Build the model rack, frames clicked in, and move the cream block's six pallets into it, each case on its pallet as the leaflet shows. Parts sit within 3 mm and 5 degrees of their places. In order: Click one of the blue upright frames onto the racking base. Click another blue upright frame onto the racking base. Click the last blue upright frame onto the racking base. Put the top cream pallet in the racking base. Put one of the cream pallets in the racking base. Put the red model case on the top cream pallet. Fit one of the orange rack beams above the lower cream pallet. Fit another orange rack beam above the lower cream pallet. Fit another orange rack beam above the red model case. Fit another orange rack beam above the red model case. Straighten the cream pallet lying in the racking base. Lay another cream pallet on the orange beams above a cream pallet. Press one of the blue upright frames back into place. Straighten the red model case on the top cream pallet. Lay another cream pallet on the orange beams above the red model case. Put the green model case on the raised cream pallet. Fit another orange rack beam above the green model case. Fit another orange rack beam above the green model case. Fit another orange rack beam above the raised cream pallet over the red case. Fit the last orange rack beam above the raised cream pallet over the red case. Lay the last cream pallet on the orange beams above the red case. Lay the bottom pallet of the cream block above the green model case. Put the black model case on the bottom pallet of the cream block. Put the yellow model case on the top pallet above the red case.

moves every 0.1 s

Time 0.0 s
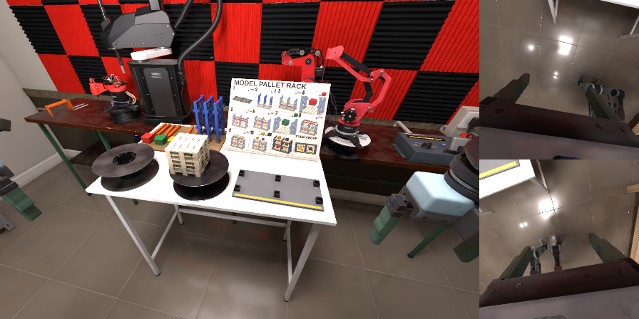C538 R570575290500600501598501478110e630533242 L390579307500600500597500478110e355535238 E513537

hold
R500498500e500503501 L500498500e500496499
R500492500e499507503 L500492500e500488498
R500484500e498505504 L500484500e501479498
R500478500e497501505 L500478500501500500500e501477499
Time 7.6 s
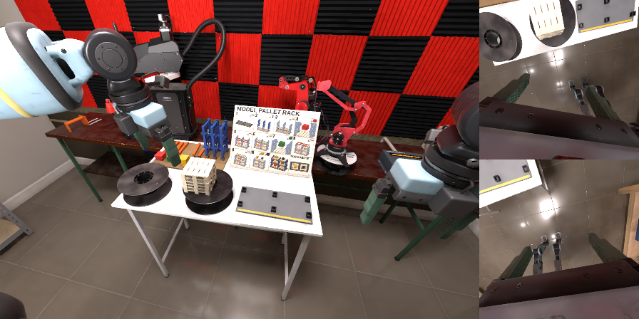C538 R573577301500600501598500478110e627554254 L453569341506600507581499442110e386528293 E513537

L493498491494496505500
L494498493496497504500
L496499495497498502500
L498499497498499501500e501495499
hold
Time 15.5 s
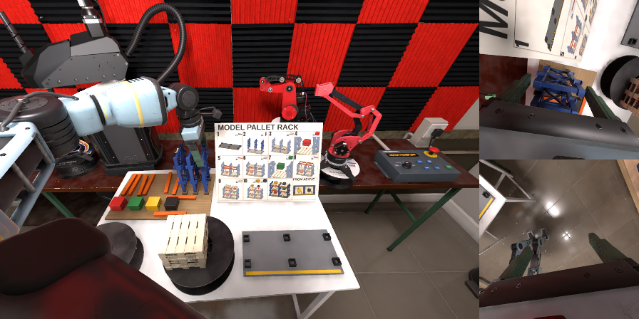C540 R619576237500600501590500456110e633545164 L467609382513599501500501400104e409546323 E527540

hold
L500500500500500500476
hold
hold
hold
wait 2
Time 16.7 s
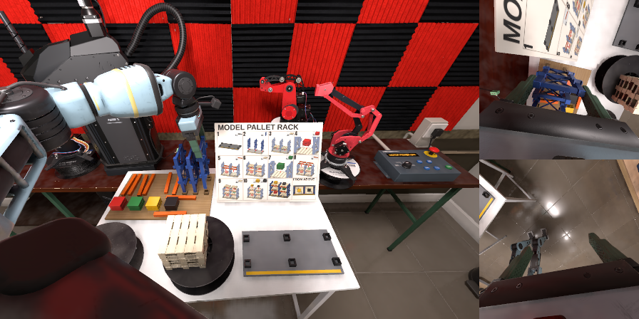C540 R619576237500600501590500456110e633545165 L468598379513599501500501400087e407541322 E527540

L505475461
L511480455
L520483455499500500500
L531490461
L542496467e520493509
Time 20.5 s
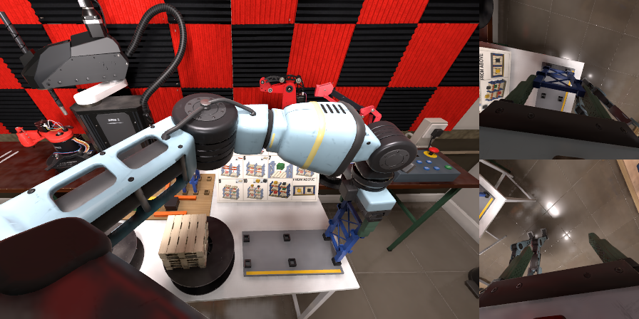C540 R619576238500600501590500456110e633546165 L571606317513599502502502400087e487542315 E527540

L500505499
L500506500
L500506500
L500506500
L500506500
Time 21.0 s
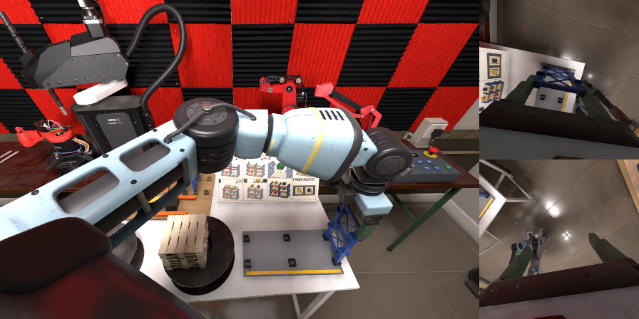C540 R619576238500600501590500456110e633546165 L571609317513599502502502400087e487544315 E527540

L499506500
L499507500
L500510500
L500512501
L500514501
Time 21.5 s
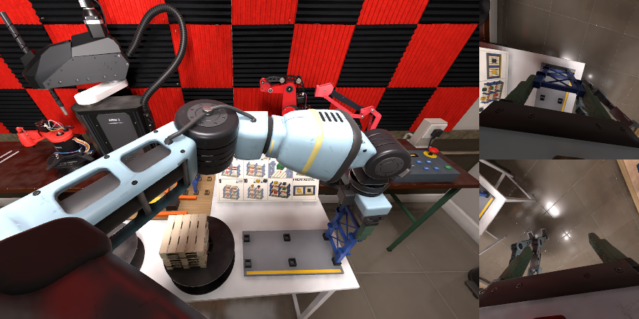C540 R619576238500600501590500456110e633546165 L572610318513599502502502400087e487545316 E527540

L500515501
L501501501
L500501501
hold
hold
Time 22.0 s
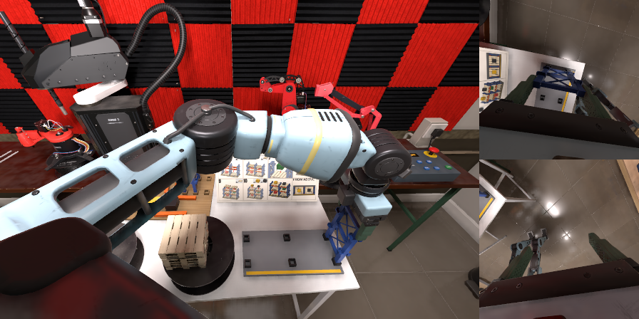C540 R619576237500600501590500456110e633546165 L571610317514599502502502400087e487545316 E527540

hold
hold
L500499501
L500497501
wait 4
L500498501500500500517
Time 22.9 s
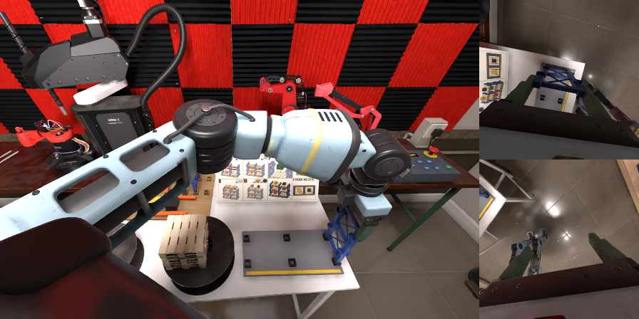C540 R619576238500600501590500456110e633546165 L571610317514599502502502400088e487545315 E527540

hold
hold
hold
hold
hold
L500489500
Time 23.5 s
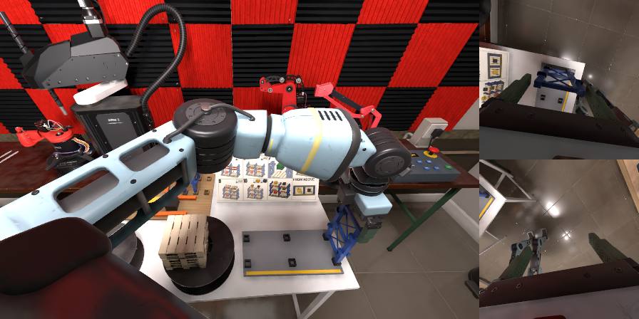C540 R619576238500600501590500456110e633546165 L571609317513599502502502400104e486545316 E527540

L498477501
L488472506
L477476513e477485513
L465485521e466488518
L456494525e458493520
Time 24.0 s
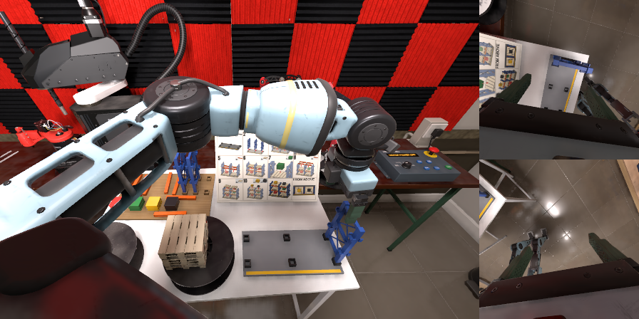C540 R619576237500600501590500456110e632546165 L559597324514599502502502400104e477538321 E527540

L453498527e455495518
L453497527
L453498527499501501500
L453498527
L453498527e455498506
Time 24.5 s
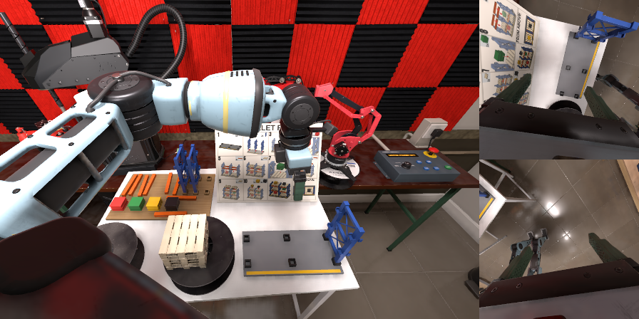C540 R619577238500600501590500456110e633546165 L534596339513599501501501400104e451538328 E527540

R500500500 L452498527
L452497527
L453497527
L453498528e462501497
L453498527500501500500e463500495
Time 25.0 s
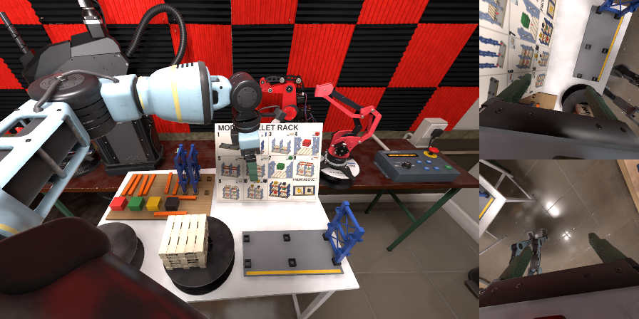C540 R619577238500600501590500456110e633546164 L507595354513599501501501400104e428538328 E527540

L453498527e466500494
L453498527
L453497527
L452497527
L452498527
